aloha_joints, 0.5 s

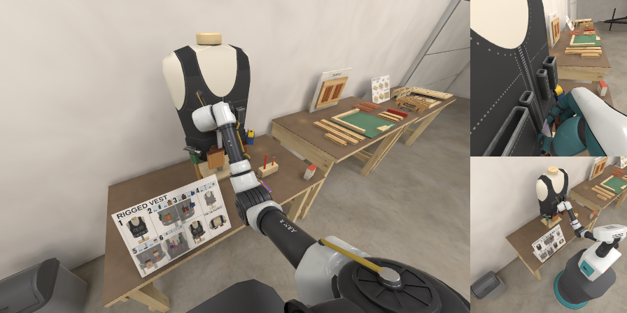R joints 52 3 83 149 90 -94, 703 -250 434, 68 5 -73, 6 -100 0, 10, tips 15 29 124, 15 64 126, 7 45 63, -10 43 56, -22 42 51. Torso joints 408. Base. Head -25 39. Camera 75 -40 802, 70 -33 -64, -42 -91 0
[0.911, 0.057, 1.455, 2.597, 1.566, -1.632, 0.10, 0.015, 0.029, 0.124, 0.015, 0.064, 0.126, 0.007, 0.045, 0.063, -0.010, 0.043, 0.056, -0.022, 0.042, 0.051, 0.408, 0.000, 0.000, 0.000, -0.438, 0.680]

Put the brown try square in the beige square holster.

[0.859, 0.057, 1.440, 2.597, 1.511, -1.595, 0.00, 0.016, 0.039, 0.121, 0.016, 0.053, 0.122, 0.007, 0.045, 0.063, -0.010, 0.043, 0.055, -0.022, 0.042, 0.051, 0.408, 0.000, 0.000, 0.000, -0.439, 0.680]
